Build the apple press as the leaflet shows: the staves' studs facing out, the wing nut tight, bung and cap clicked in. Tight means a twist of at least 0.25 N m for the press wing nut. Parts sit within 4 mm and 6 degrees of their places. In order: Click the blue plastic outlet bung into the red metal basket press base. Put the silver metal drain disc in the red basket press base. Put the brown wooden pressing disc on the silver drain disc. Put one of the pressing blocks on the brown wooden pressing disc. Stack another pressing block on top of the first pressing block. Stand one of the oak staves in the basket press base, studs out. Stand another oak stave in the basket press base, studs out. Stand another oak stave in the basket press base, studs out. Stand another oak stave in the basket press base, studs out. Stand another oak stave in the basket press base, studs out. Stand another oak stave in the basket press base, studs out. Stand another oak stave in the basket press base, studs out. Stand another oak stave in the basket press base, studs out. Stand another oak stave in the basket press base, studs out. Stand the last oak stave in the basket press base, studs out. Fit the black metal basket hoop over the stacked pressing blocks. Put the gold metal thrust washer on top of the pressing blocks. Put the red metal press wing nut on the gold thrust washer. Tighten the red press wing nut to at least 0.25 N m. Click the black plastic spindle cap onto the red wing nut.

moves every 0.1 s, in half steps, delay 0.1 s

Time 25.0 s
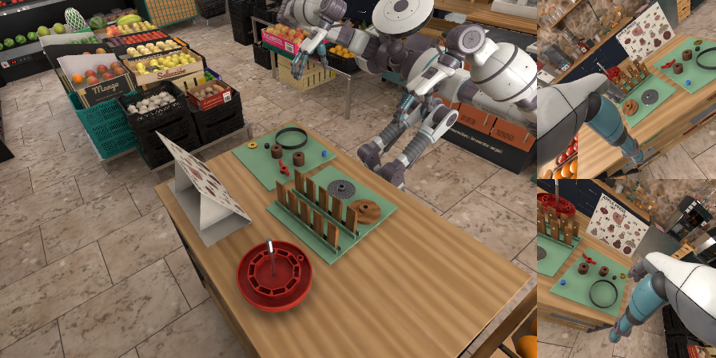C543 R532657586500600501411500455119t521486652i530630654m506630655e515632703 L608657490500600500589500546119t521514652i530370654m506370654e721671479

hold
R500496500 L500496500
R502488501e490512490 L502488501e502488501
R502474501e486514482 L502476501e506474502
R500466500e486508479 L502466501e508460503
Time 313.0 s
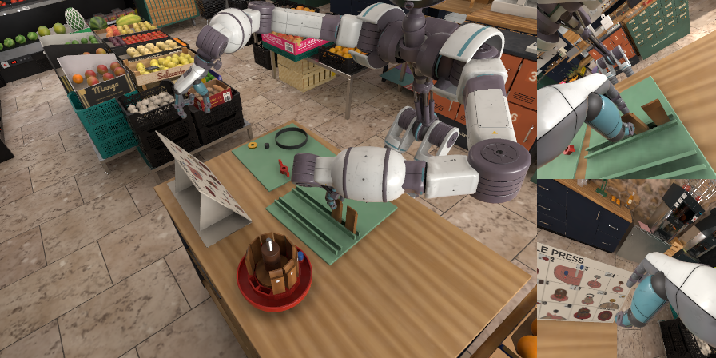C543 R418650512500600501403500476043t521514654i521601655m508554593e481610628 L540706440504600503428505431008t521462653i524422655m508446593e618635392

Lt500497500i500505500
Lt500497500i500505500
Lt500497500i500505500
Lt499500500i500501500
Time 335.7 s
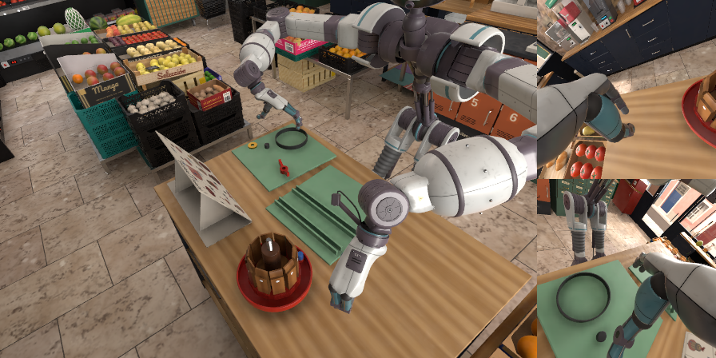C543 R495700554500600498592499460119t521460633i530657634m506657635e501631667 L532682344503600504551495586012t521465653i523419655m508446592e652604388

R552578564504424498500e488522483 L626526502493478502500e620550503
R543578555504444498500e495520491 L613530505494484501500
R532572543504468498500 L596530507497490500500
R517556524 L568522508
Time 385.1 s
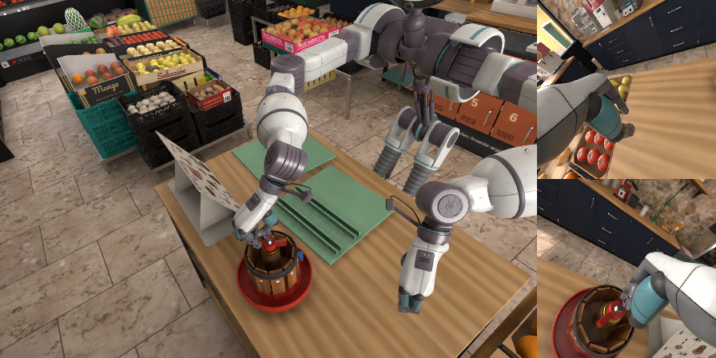C543 R476681386500600500411500455000t529554600i526559653m508555593e503624515 L564690346500600500538500593012t521465653i523419655m508446592e687616391

R550502547i499503501
R564500520i499504501
R568502495i501496498
R562504470i501492497
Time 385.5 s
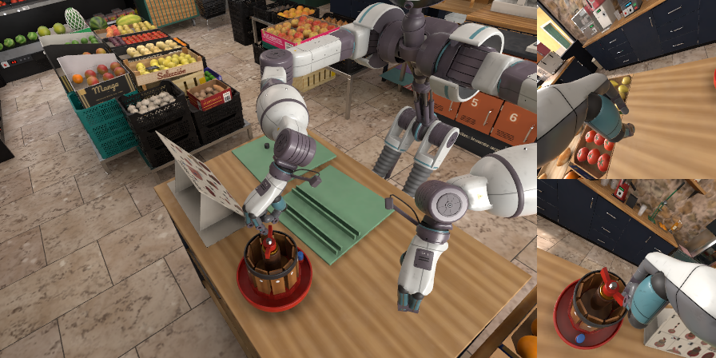C543 R484681396499600499411499455000t529554600i525565655m508555593e496623525 L564689346500600500538500593012t521465653i523419655m508446592e687616391

R547502450i502490497e538496448
R521502438i500499500
R498500435i500497499
R472502442i501495498
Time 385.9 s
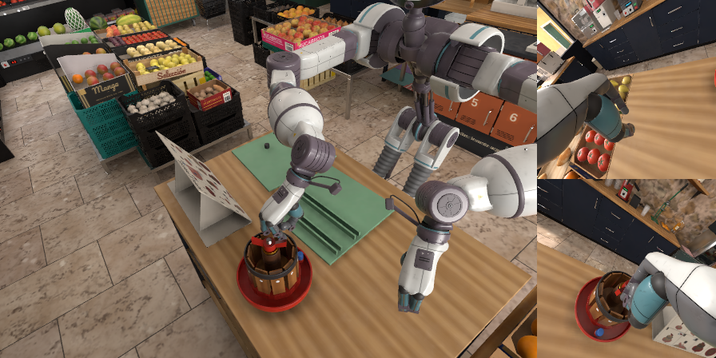C543 R494681387500600500411500455000t529554600i526557652m508555593e503623515 L564690346500600500538500593012t521465653i523419655m508446592e687616391

R451502456i501495498
R435502479i501495498
R432502502i500497499
R441502527e475496526
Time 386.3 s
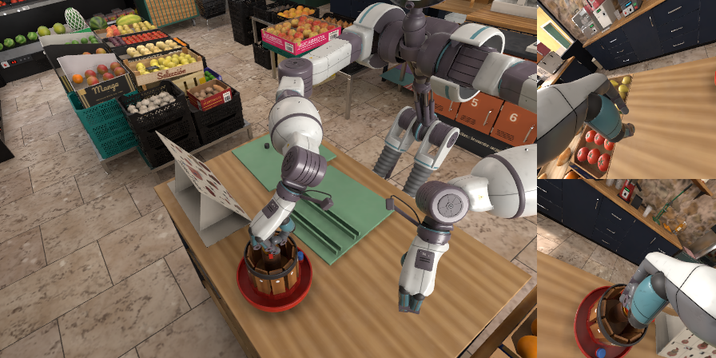C543 R486681378500600501411501455000t529554600i527551650m508555593e511625507 L564690346500600500538500593012t521465653i523419655m508446592e687616391

R455500541i500498499
R472498539i500498499
R488502529i500499499
R496502515
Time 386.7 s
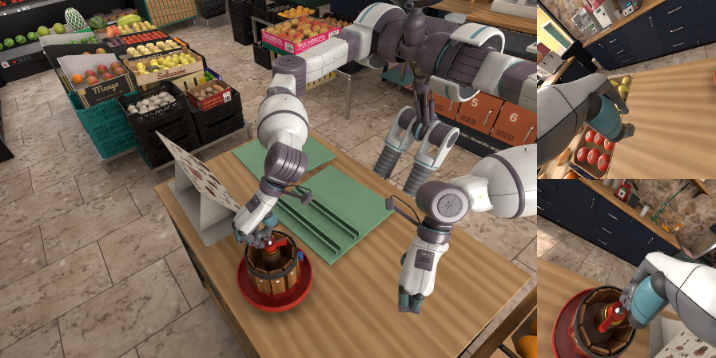C543 R476681384500600500411500455000t529554600i528550649m508555593e505625513 L564690346500600500538500593012t521465653i523419655m508446592e687616391

hold
Ri500501501
hold
hold
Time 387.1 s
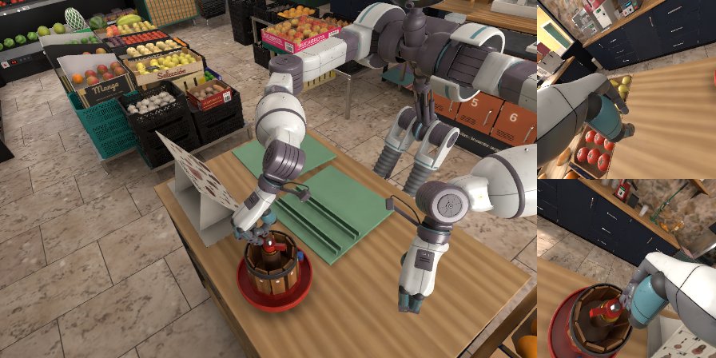C543 R476682386500600500411500455000t529554600i528551650m508555593e504625515 L564690346500600500538500593012t521465653i523419655m508446592e687616391

R497502500
R492504501i500499499
R489506501
R487506500
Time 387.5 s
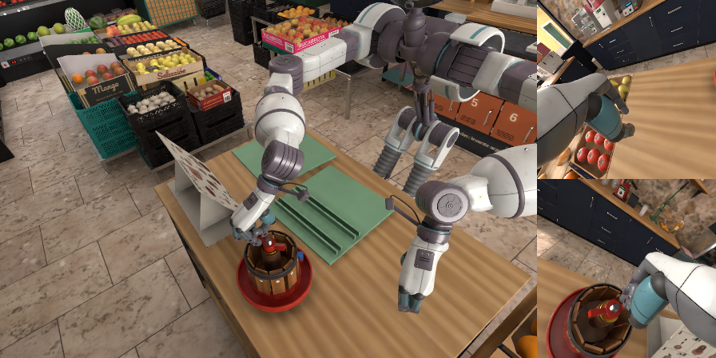C543 R474682386500600500411500455000t529554600i528551650m508555593e504625515 L564690346500600500538500593012t521465653i523419655m508446592e687616391

R488504499i499502501
R490504500i499506503
R495502503i499507503
R498502509502500501500i499505502
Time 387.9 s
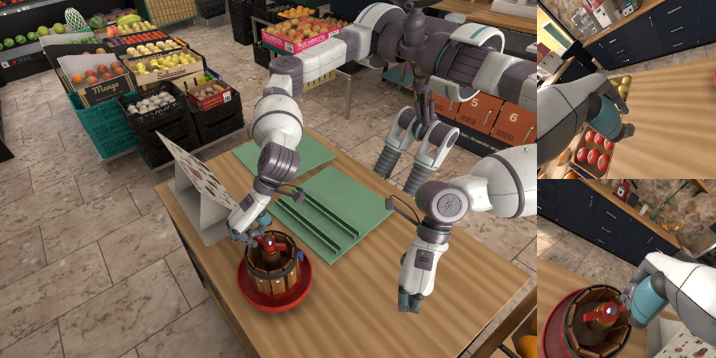C543 R472683386500600500411500455000t529554600i527555652m508555593e504626514 L564690346500600500538500593012t521465653i523419655m508446592e687616391

R501500511i499503502
R503498512
R501498511
R501500511
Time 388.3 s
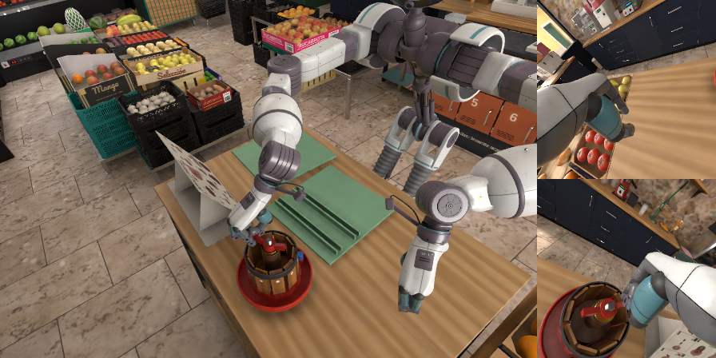C543 R472683388499600501411500455000t529554600i526560654m508555593e502626516 L564690346500600500538500593012t521465653i523419655m508446592e687616391

R504502511
R506500512
R507500511
R507500511
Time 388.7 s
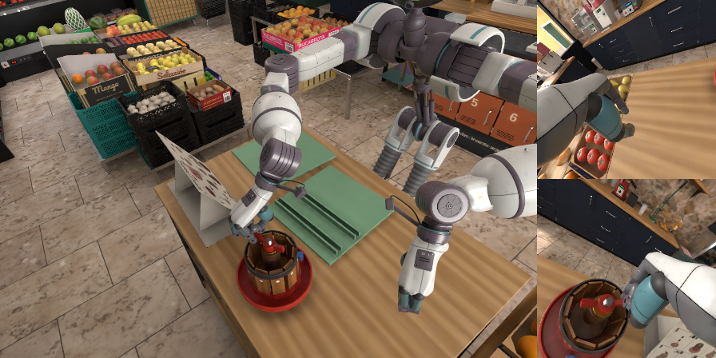C543 R473683390499600501411500455000t529554600i526560654m508555593e500626519 L564690346500600500538500593012t521465653i523419655m508446592e687616391

R507500511
R508500509e493492509
R508500506
R509500507
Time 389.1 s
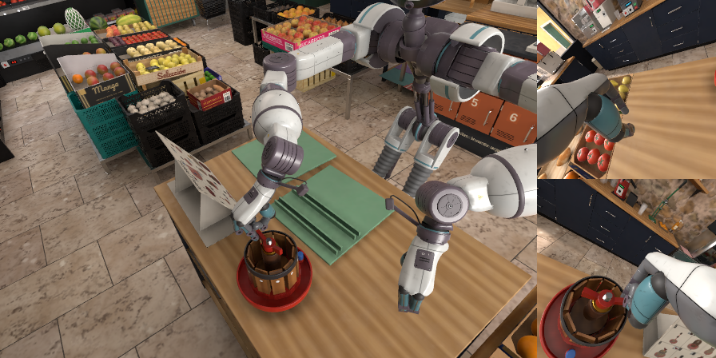C543 R475683392499600501411500455000t529554600i526560654m508555593e499625521 L564690346500600500538500593012t521465653i523419655m508446592e687616391

R509498507
R509500507
R511500506
R511500506i500498499
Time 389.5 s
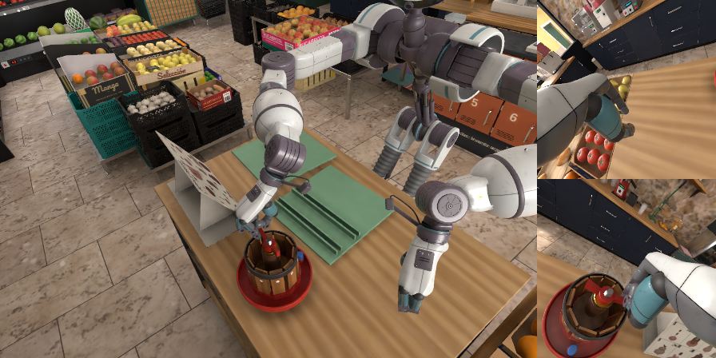C543 R476683394499600501411500455000t529554600i526561654m508555593e497625522 L564690346500600500538500593012t521465653i523419655m508446592e687616391

R513500506
R513500506
R515500504
R516500502i500498500
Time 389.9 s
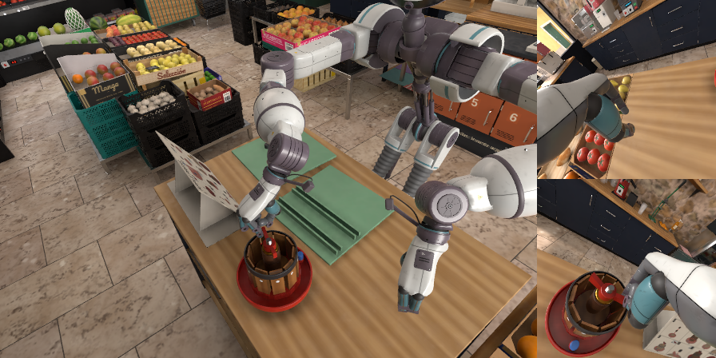C543 R478683395499600501411500455000t529554600i526561654m508555593e497625523 L564690346500600500538500593012t521465653i523419655m508446592e687616391

R517500501
R517500501i501496499
R518500499i501496499
R518502499i501494498
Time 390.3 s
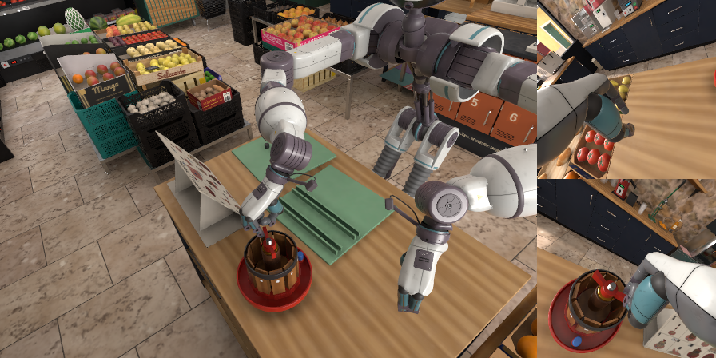C543 R480683396499600501411500455000t529554600i525567656m508555593e496625524 L564690346500600500538500593012t521465653i523419655m508446592e687616391

R520502498i501492498
R498500499i501490497
R497502498i502488496
Ri502488496
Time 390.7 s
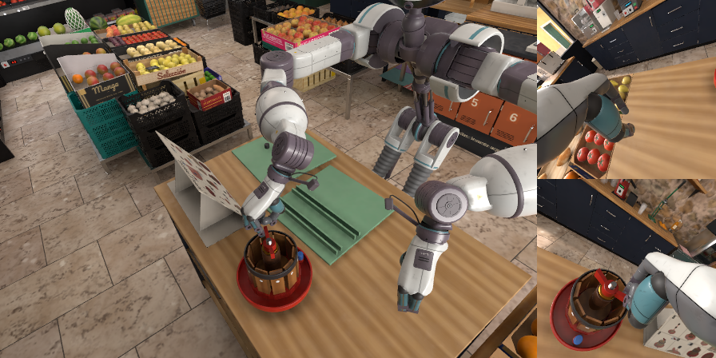C543 R480683396499600501411500455000t529554600i525566655m508555593e496625524 L564690346500600500538500593012t521465653i523419655m508446592e687616391

Ri502489497
Ri502488496
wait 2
R508500499i502487495
R510500500i502486495
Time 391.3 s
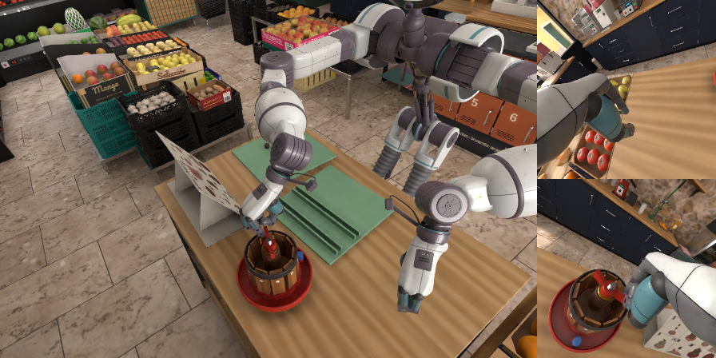C543 R480683396499600501411500455000t529554600i525564655m508555593e496625524 L564690346500600500538500593012t521465653i523419655m508446592e687616391

R513500500i503485495
R513500500i503485494
R514500501i503484494
R503500500
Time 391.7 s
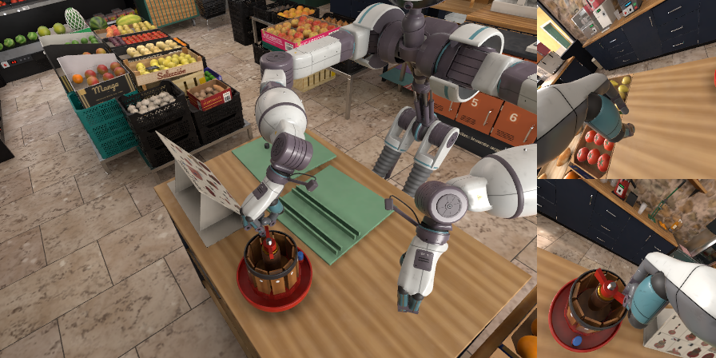C543 R480683396499600501411500455000t529554600i526561654m508555593e496625524 L564690346500600500538500593012t521465653i523419655m508446592e687616391

hold
Ri502487494
Ri501488495
hold
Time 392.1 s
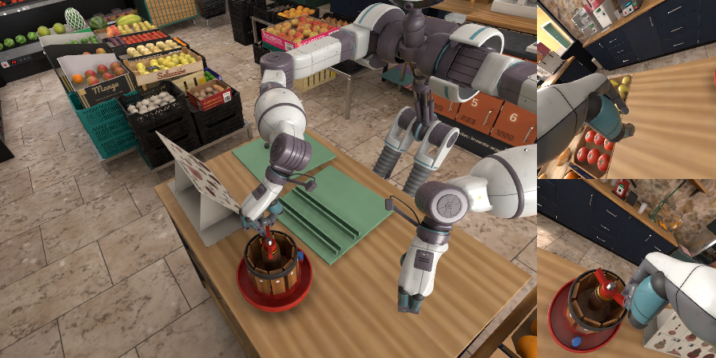C543 R480683396499600501411500455000t529554600i528558653m508555593e496626524 L564690346500600500538500593012t521465653i523419655m508446592e687616391

hold
R497488490498498499500i502489495
R488474486
R490452487498498499500i502491496
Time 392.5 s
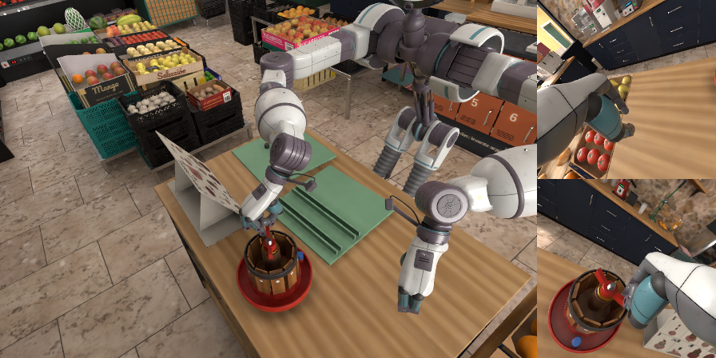C543 R479683395499600501411500455000t529554600i526557653m508555593e496626524 L564690346500600500538500593012t521465653i523419655m508446592e687616391

R496440492i501495498
R498446496i499503502
R497464500i498507503
R497482500
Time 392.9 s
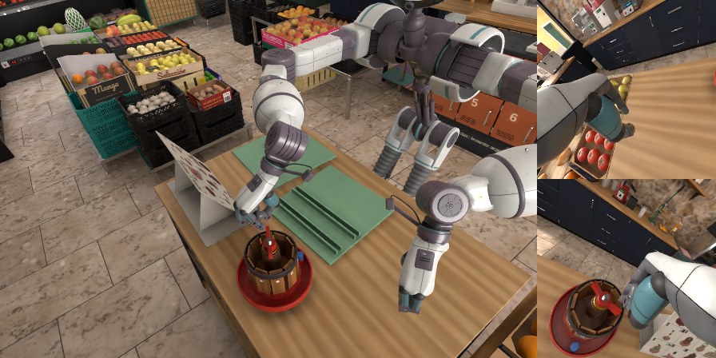C543 R478672393500600500411500454000t529553600i527554652m508555593e498621522 L564690346500600500538500593012t521465653i523419655m508446592e687616391

Ri500502501e500490503
hold
hold
Ri500501501
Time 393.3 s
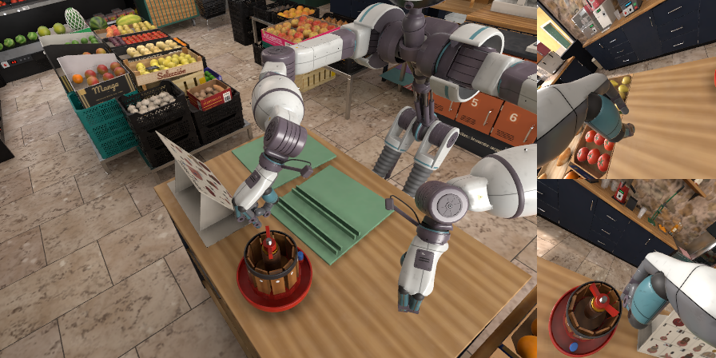C543 R478670393500600500411500454000t529554600i526559654m508555593e498619522 L564690346500600500538500593012t521465653i523419655m508446592e687616391

Rt500501509i499511503m500500505
Rt498492533i498534505m499503524
Rt494464551i503548504m499528550
Rt493441543i505552499m500566554
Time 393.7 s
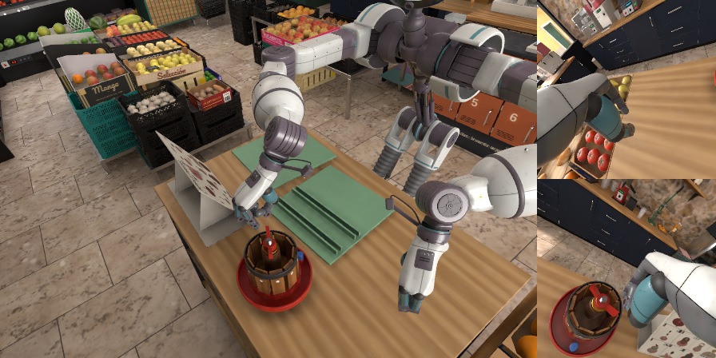C543 R478670393500600500411500454000t529554611i525571657m508554601e498619522 L564690346500600500538500593012t521465653i523419655m508446592e687616391

Rt494441521i506534497m502564536
Rt498464503i506524495m502549512
Rt499485498m501522500
Rt500494498
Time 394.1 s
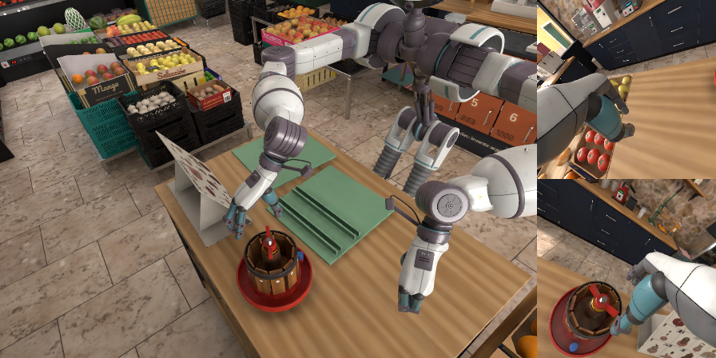C543 R478670393500600500411500454109t522492653i531623656m509620655e498620522 L564690346500600500538500593012t521465653i523419655m508446592e687616391

Rt500497499
R500500503t500503501i500498501m500498500
R498498516500498500500t500507501i500494501m500494500
R496496535500494500500t500510501i500491501m500491500
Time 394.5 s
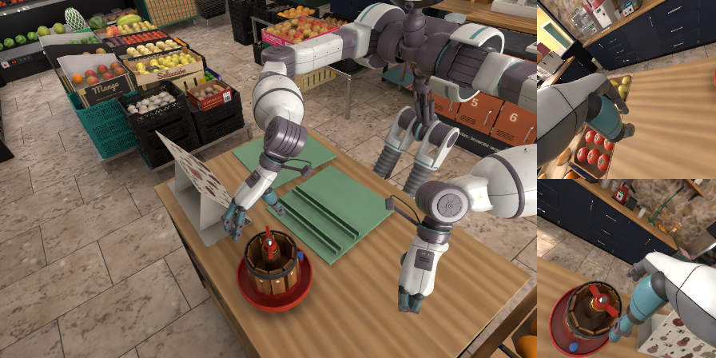C543 R478670393500600500411500454119t522487652i533629654m509630654e498619522 L564690346500600500538500593012t521465653i523419655m508446592e687616391

R490498571498482499500t500511500i500490500m500489500
R485500603498468499500t500511500i500490500m500489500e431504624
R479502626501450498500t500511500i500490500m500489500e426508658
R483502632501436498500t500511500i500490500m500489500e436516666
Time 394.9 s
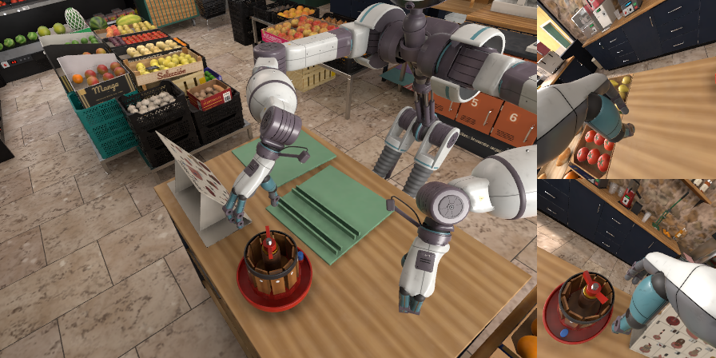C543 R476670406499600500418499443096t522501653i533617655m509617654e488620538 L564690345500600500538500593012t521465653i523419655m508446592e687616391

R490506632500428497500t500511500i500489500m500489500e448526670
R494510630500426497500t500511500i500489500m500489500e462530661
R497512630502426497500t500510500i500489500m500489500e476534649
R500514630502426497500t500510500i500489500m500489500e488536638
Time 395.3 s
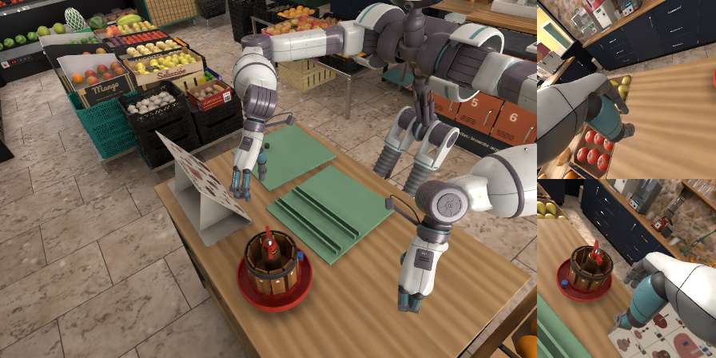C543 R473671433499600500454499411070t522513653i533604655m509604654e476624572 L564690346500600500538500593012t521465653i523419655m508446592e687616391

R502518629501426496500t500509500i500489500m500488500e497536627
R504522631501428496500t500509500i500495500m500494500
R505526629501428496500t500502500i500495500m500495500
R508528629502426497500t500502500i500496500m500497500
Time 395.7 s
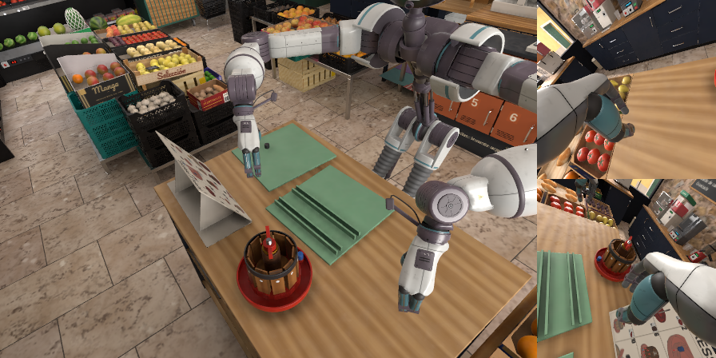C543 R473674460499600500504500400045t522525653i533591655m509590654e475631599 L564690346500600500538500593012t521465653i523419655m508446592e687616391

R511532625502426497500t500499500i500498500m500499500
R512534624502426497500t500505499i500497499m500498499e513526564
R512538624502426497500t500501500i500499500m500499500e514522557
R512540624504426498500t500501500e513520548
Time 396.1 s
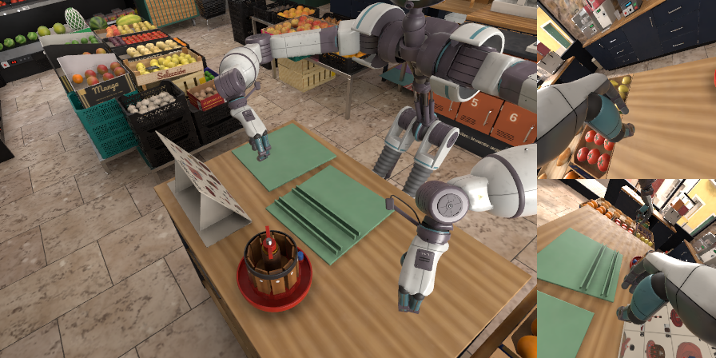C543 R475680486499600499553500415041t522526653i533588655m509588654e477639616 L564690346500600500538500593012t521465653i523419655m508446592e687616391

R513546622504426498500t500506499i500497499m500497499e513520541
R513548620504424498500t500501500i501500500m501500500e513516538
R513552620504424498500i500501500e513514536
R511558618504426498500m500501501e512514533
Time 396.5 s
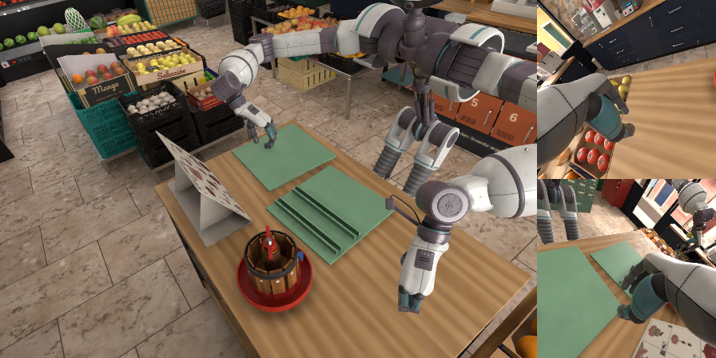C543 R477689511499600499589500454034t522531653i533585654m509586654e481643627 L564690346500600500538500593012t521465653i523419655m508446592e687616391

R508562616504434498500e516514538
R503566612504442498500e519512543
R502572611504460498500e525512555
R495574606503478500500e530508565
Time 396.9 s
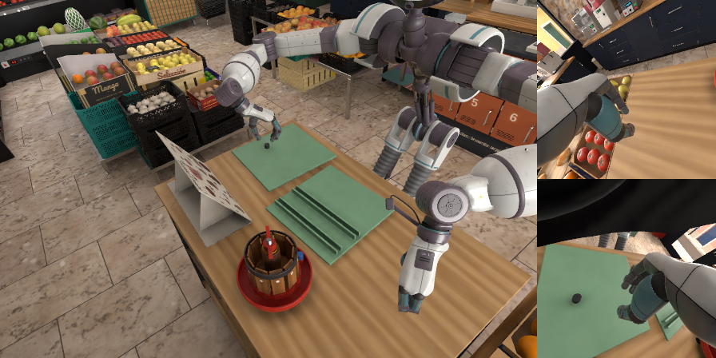C543 R478701535500600499600500500038t521529653i533587655m509587655e484645636 L564690346500600500538500593012t521465653i523419655m508446592e687616391

R493572593
R490564574
R494552543503500500500
R498538516
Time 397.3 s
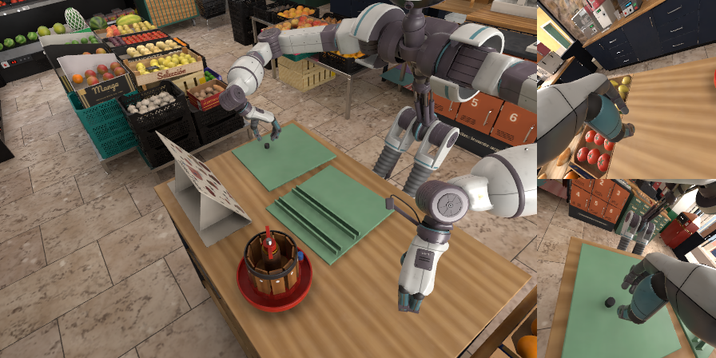C543 R477716554501600499600499509038t521529653i533587655m509587655e490647649 L564689346500600500538500593012t521465653i523419655m508446592e687616391

R500520500
hold
hold
R500500500
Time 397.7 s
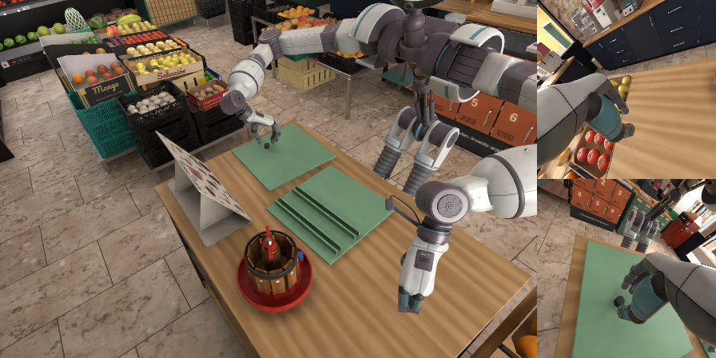C543 R476721556501600500600499509038t522529653i533587655m509587655e491649650 L564690346500600500538500593012t521465653i523419655m508446592e687616391

R500502500
R500516503
R502528504502502501500
R502534504
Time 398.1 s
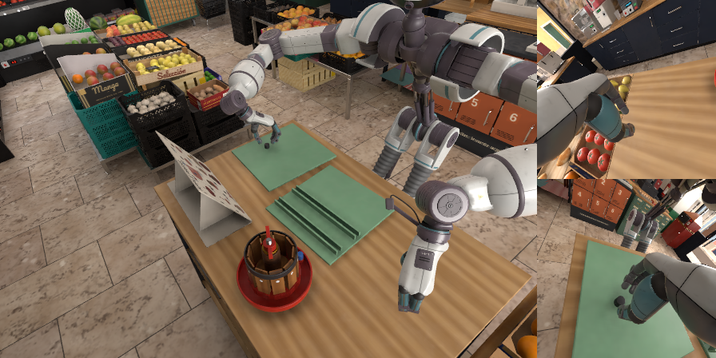C543 R477722557501600500600499509038t522529653i533587655m509587655e491649650 L564690346500600500538500593012t521465653i523419655m508446592e687616391

R500528503
R500518503
R500506500
hold
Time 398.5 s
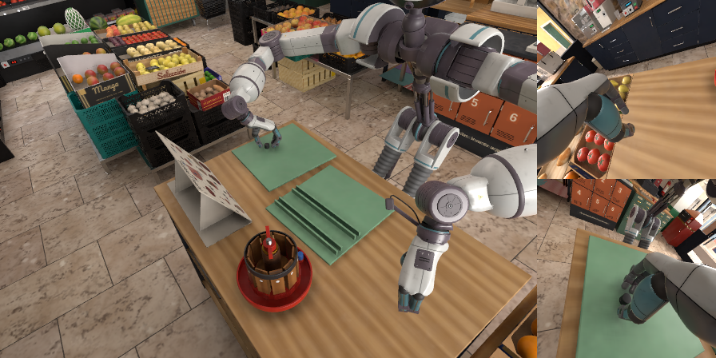C543 R477728557500600501600500508038t522529653i533587655m509587655e491651649 L564690346500600500538500593012t521465653i523419655m508446592e687616391

hold
Rt500503500i500497500m500496500
Rt500505500i500495500m500495500
Rm500495500
Rt500504500i500495500m500495500
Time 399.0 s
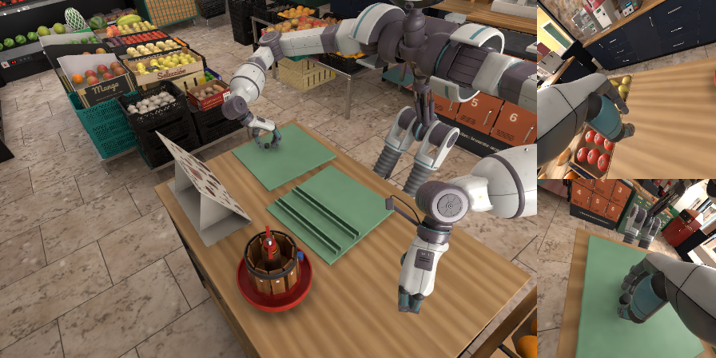C543 R477728557500600501600500508033t522531653i533585655m509584655e491651649 L564690346500600500538500593012t521465653i523419655m508446592e687616391

Rt500504500i500495500m500495500
Ri500495500m500495500
Rt500504500i500495500m500495500
Rt500504500i500495500m500495500
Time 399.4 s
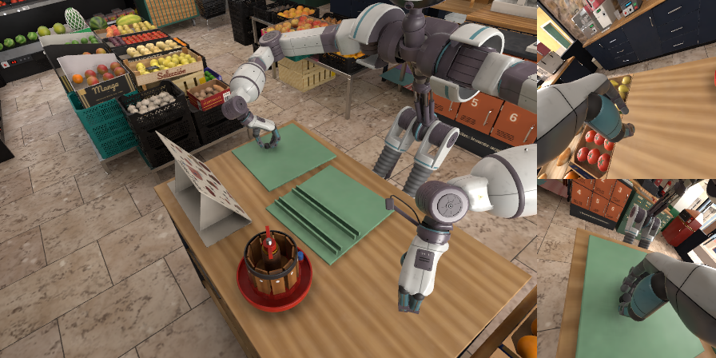C543 R477728557500600501600500508022t522536653i533579655m509578655e491651649 L564690346500600500538500593012t521465653i523419655m508446592e687616391

Rt500504500i500495500m500495500
Rt499499500i500495500m500500499
Ri500494500m500500499
Rt500509498i500497499m500495498
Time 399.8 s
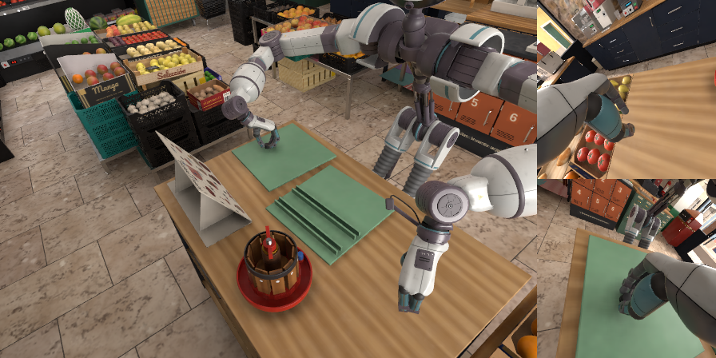C543 R477728557500600501600500508016t522537654i534574655m509575655e491651649 L564690346500600500538500593012t521465653i523419655m508446592e687616391

Rt502519495i499494497m499491497
Rt502520494
R500494497t502518495i499494498m499491497
R500482490
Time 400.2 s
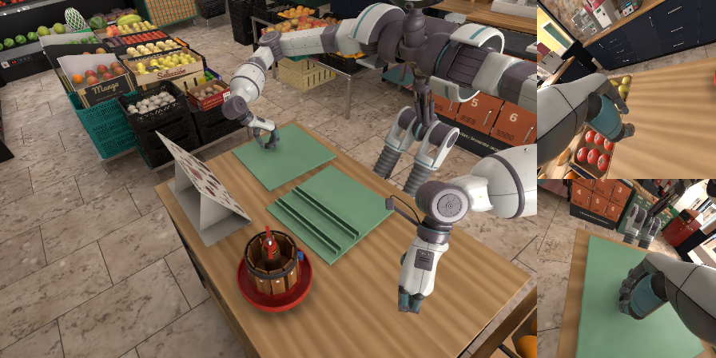C543 R477728557500600501600500508013t522539653i534572654m509574654e491651649 L564690346500600500538500593012t521465653i523419655m508446592e687616391

R499466466500504500500m500490496e486490479
R497456429500512500500i498492497e477492459
R497450401500526500500e472498445
R497448388500542500500e475500447
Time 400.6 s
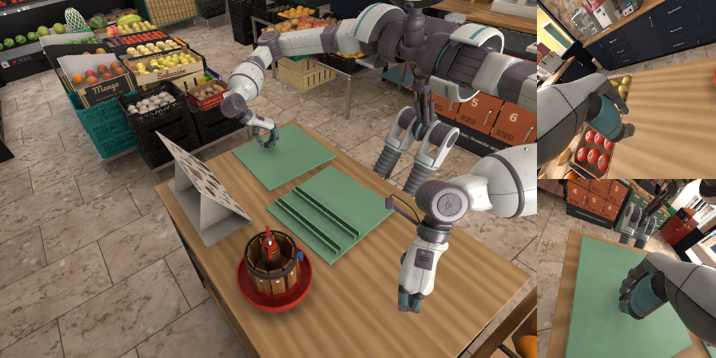C543 R477722550500600501600500505013t522540653i534573655m509574655e489650645 L564689346500600500538500593012t521465653i523419655m508446592e687616391

R498444386498552499500t501518494i498492497m499489495e479498453
R498442386498560499500t502521494i498491497m499488495e483494461
R500442388498562499500t502523492i498490496m499487494e484492462
R499442385497564500500e484490465
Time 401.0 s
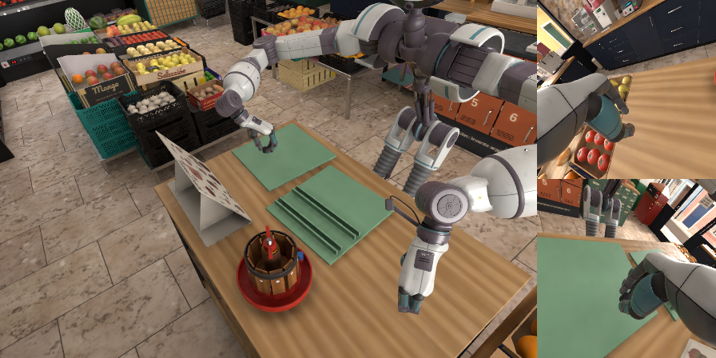C543 R476710527500600502596500470013t522540653i533572654m509574655e484649634 L564690346500600500538500593012t521465653i523419655m508446592e687616391

R500444383497564500500e486488463
R499444385497564500500e485486460
R500444383496562502500e485480458
R500448383496562502500e483476451
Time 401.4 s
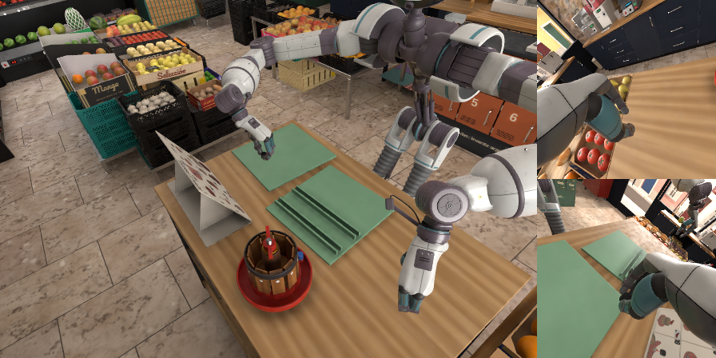C543 R476699503501600503573501432012t522540653i533572654m509574655e480646625 L564690346500600500538500593012t521465653i523419655m508446592e687616391

R502448384496564502500
R502448382496564502500
R504450381496562502500
R504454378496562502500
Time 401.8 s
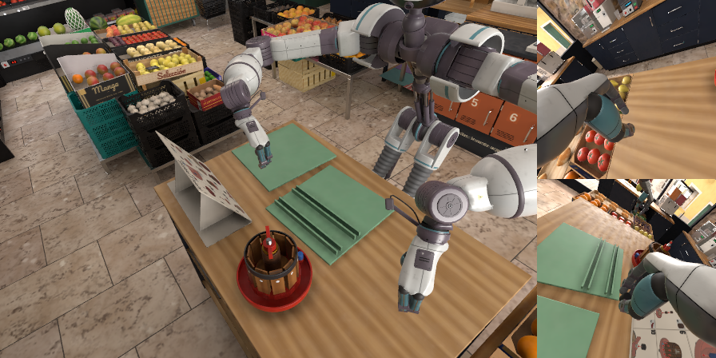C543 R477688479501600502536502407012t522540653i533572654m509574655e477641612 L564690346500600500538500593012t521465653i523419655m508446592e687616391

R504456378497564500500e488460409
R505460377499564502500e492456397
R505462377498564503500e498458389
R508466377498562503500e505464377
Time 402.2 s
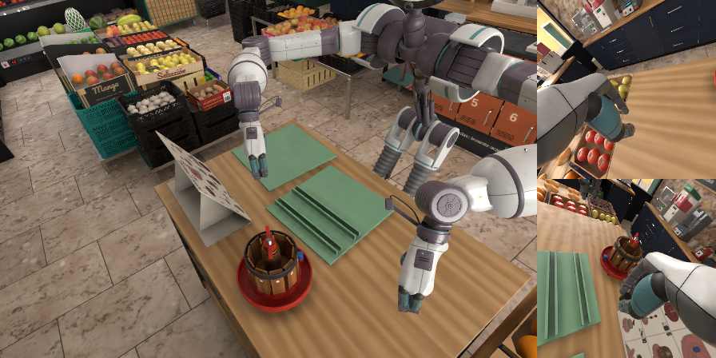C543 R478679454502600502491502400012t522540653i533572654m509574655e475633593 L564690346500600500538500593012t521465653i523419655m508446592e687617391

R508470377499562504500e514466366
R509474372499564504500e524468356
R510478371499564504500e537468346
R512484372499564504500e550472343
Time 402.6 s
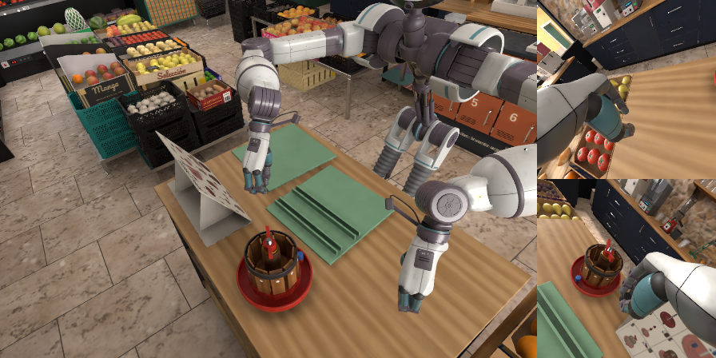C543 R480673428502600501449502414012t522540653i533572654m509574655e478626565 L564690346500600500538500593012t521465653i523419655m508446592e687616391

R512488372499560504500e564476341
R512492372499554504500e578482340
R511498379499542504500e584488355
R513504393499528504500e582496376
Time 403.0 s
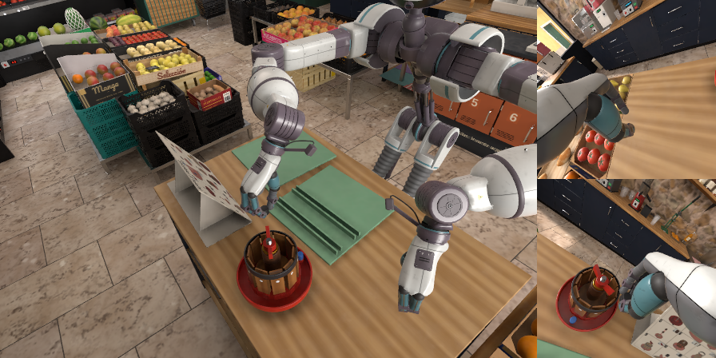C543 R483670402502600501418502443012t522540653i533572654m509574655e491621533 L564690346500600500538500593012t521465653i523419655m508446592e687616391

R508510422499516504500
R504518460t501522493m499486494
R499520489
hold
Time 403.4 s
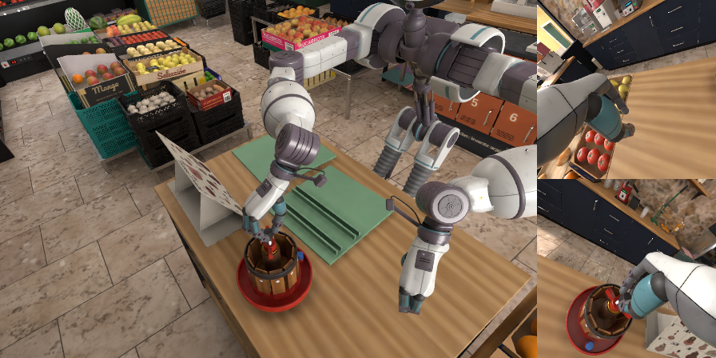C543 R485671385501600501411501454012t522540653i533572654m508574655e504621514 L564690345500600500538500593012t521465653i523419655m508446592e687616391

Rt500516495i499493498m500489495
Rt500515495m500490495
hold
hold
